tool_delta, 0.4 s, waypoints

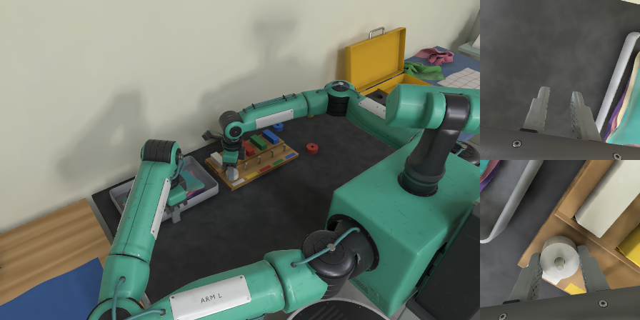R -28 862 926, 0 100 -1, 15 1 99, 42. L -182 733 625, 0 100 1, -60 -1 80, 26. Base. Camera 1748, 0 65 76, 100 0 0

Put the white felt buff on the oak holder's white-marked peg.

R500500503500500500512
